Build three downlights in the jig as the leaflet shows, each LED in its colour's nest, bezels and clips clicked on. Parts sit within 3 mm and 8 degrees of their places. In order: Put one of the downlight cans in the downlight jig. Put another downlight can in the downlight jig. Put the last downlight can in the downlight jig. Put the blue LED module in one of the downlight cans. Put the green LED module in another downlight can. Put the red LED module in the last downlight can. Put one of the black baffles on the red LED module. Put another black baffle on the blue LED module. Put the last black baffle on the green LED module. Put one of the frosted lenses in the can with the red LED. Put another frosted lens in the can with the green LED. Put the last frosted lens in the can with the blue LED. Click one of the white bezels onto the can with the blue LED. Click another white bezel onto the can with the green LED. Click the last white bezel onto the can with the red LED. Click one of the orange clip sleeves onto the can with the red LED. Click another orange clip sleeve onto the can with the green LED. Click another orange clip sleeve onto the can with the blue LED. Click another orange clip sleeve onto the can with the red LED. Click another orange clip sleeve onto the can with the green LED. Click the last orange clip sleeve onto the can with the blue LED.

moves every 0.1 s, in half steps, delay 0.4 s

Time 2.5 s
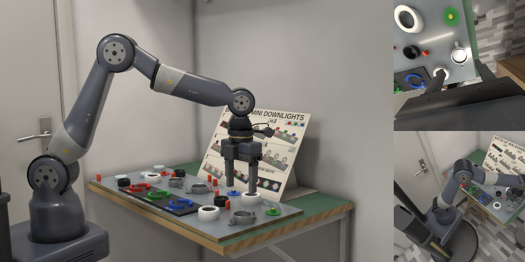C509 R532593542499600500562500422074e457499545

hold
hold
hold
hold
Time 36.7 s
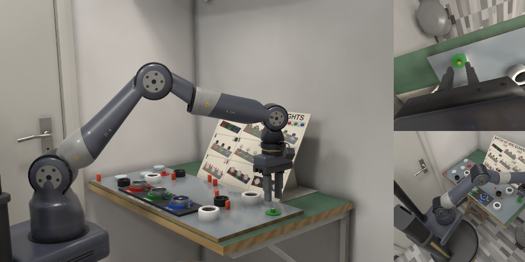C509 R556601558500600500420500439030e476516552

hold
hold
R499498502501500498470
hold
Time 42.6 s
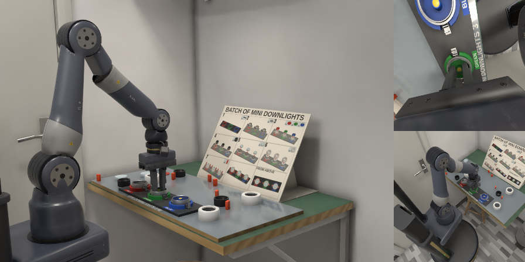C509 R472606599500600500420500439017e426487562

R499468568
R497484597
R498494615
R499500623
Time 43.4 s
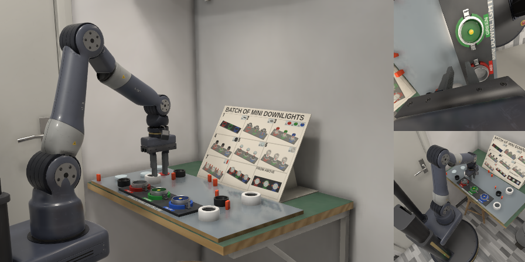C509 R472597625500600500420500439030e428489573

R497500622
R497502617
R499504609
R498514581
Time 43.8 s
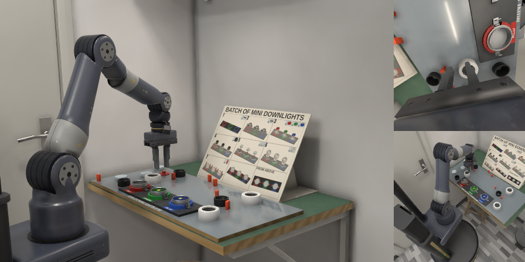C509 R471597652500600499420500439030e432498589

R500522550
R500516521
hold
R501498498
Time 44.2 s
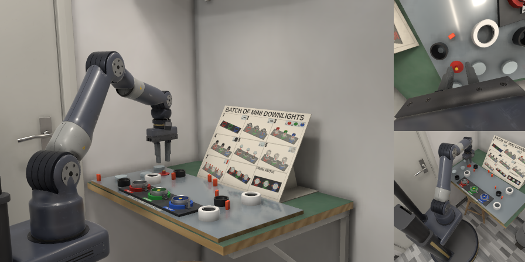C509 R470599675500600499420499439030e435509605

hold
R501502498
R499518497
R498534495
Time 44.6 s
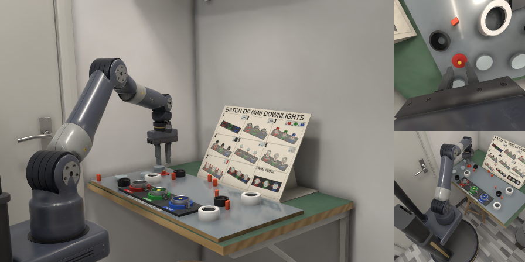C509 R470601678500600500420500439030e436512607

R498540495
R499534497
R501518498
hold
R499498497
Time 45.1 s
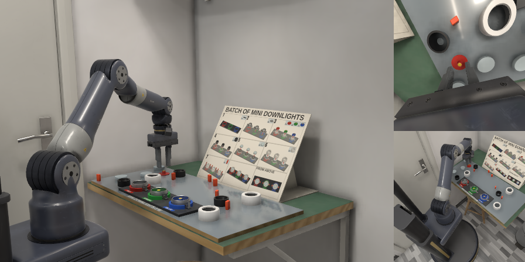C509 R470606678500600500420500439030e437513608

R499498497500500500470
hold
hold
hold
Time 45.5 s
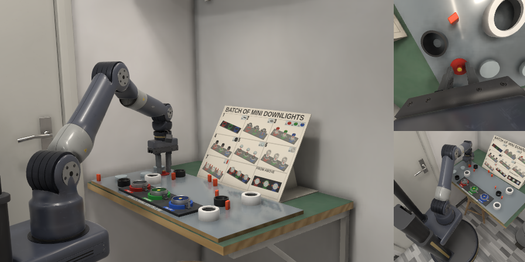C509 R470610678500600500420500439030e437514609

hold
hold
hold
hold
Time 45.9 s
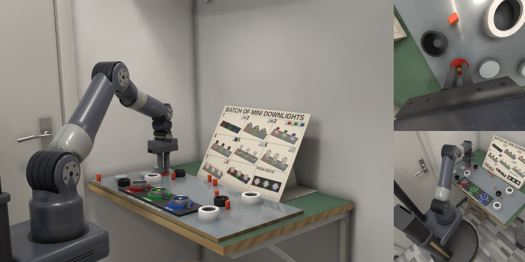C509 R470610678500600500420500439013e437514609

hold
hold
R499496497
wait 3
R499474490
R494450478
R484440446
R474448415
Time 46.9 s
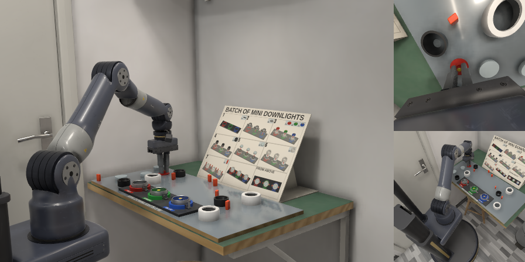C509 R470609678500600500420500439012e437514609

R468460393
R466478383
R465490382
R465496382
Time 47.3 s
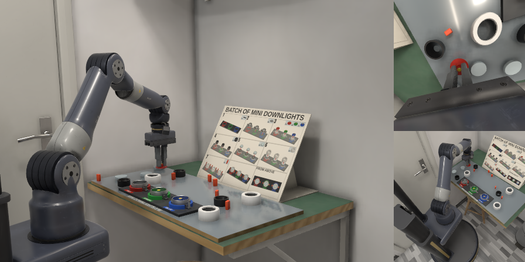C509 R467599667500600500420500439012e433504599

R465498380
R467500390
R474506415
R483512445
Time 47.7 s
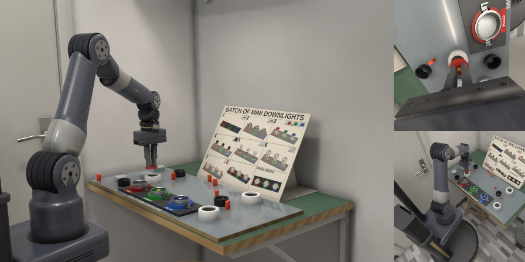C509 R459596642500600500420500439012e425491580

R493510471
R499502490
hold
hold
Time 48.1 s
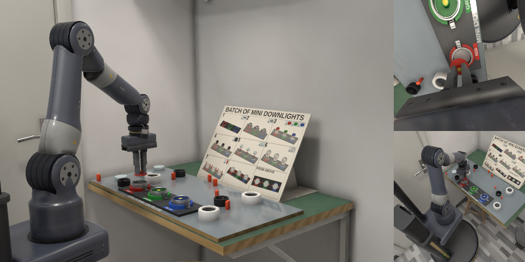C509 R454597624500600500420500439012e419486567

hold
hold
R502500501
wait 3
R500510500
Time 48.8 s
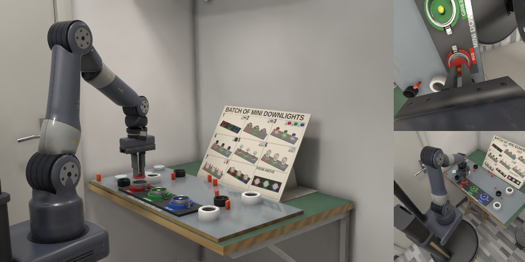C509 R454598622500600500420500439012e419486567

R500518500
R499522497
R499520497
R501518498
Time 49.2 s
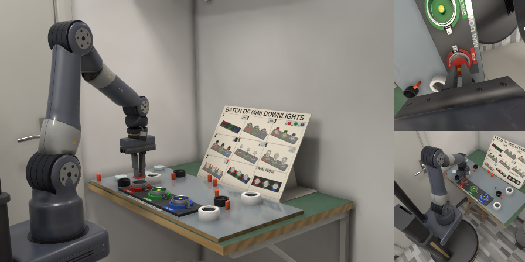C509 R454599623500600500420500439012e419486568

R500516500
R500514500
R501512498
R501506498
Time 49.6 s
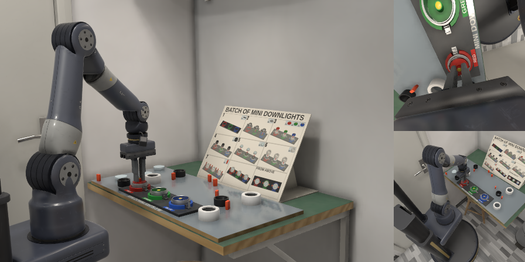C509 R454603623500600500420500439012e421487570

hold
hold
R499500497500500500510
R499500497500500500505
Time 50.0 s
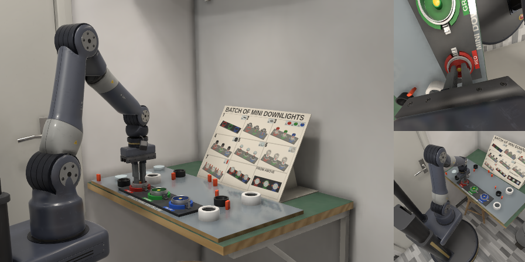C509 R454606623500600500420500439012e422488572

hold
hold
R500488500
R499468502
R488456514500500500540
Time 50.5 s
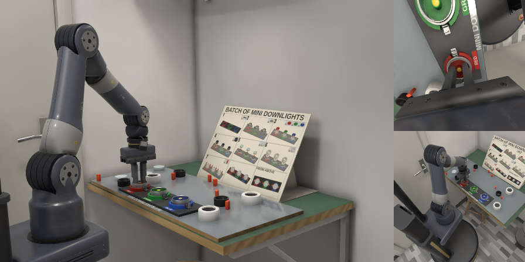C509 R454606623500600500420500439017e422488572

R467462534500500500540
R448476558500500500540
R434492573500500500533
R440508567
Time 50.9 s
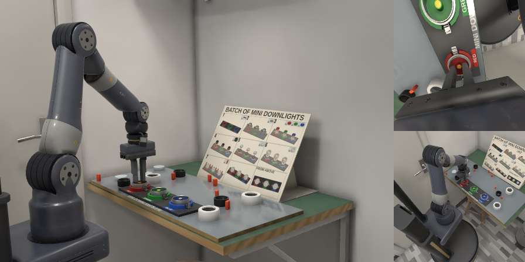C509 R453600624500600500420500439020e420487569

R458520548
R477522526
hold
hold
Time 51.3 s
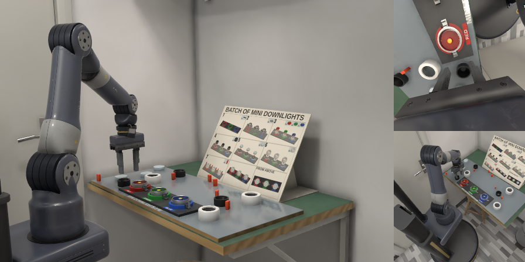C509 R440598638500600499420500439056e417488575

hold
hold
R501514498
R501528498
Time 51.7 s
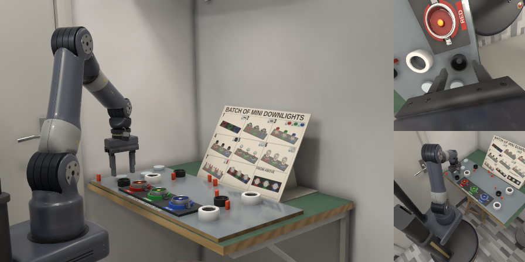C509 R437601641500600500420500440062e417489579

R501532498
R500526500
R499516497
hold
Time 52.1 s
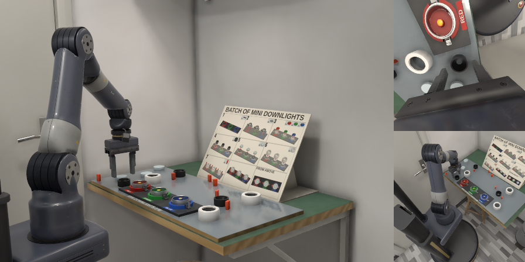C509 R437604641500600500420500440062e418490580

hold
R501498498500500500460
R501500498500500500460
R500500500500500500460
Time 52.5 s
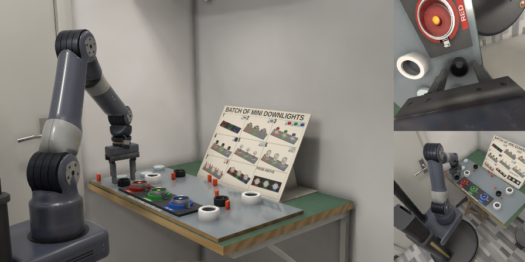C509 R437608641500600500420500439062e418491583

R500498500500500500460
R501498498502500501490
R501498498502500501490
R499500497500500500490
